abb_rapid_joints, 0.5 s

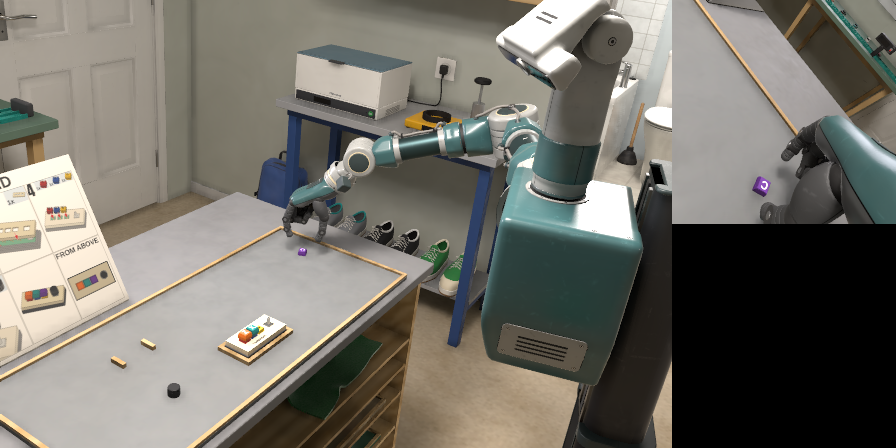R joints 91 81 -110 90 90 -33 1, 541 -439 59, 2 1 -100, 99 15 2, 32, tips 15 14 124, 15 79 125, 6 43 74, -10 40 66, -21 39 59. Torso joints 663. Base. Camera 90 878 762, 25 -87 -43, -95 -31 8
MoveAbsJ [90.8,80.8,-109.6,90.1,89.9,-33.1,0.7], vmax, fine, tool0;
g_MoveTo 32.4;
Set_thumb [15.0,13.8,124.5];
Set_index [15.2,79.0,125.3];
Set_middle [6.4,43.4,74.1];
Set_ring [-9.9,40.1,65.6];
Set_little [-21.0,39.3,59.2];
Set_torso [663.4];
Set_base [0.0,0.0,0.0];

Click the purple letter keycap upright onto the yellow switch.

MoveAbsJ [88.5,79.3,-110.2,88.6,89.7,-30.6,0.9], vmax, fine, tool0;
g_MoveTo 21.9;
Set_thumb [15.1,21.6,124.5];
Set_index [15.2,71.4,125.3];
Set_middle [6.4,43.5,73.3];
Set_ring [-10.0,40.0,65.3];
Set_little [-21.4,39.3,58.6];
Set_base [0.0,-0.1,0.0];
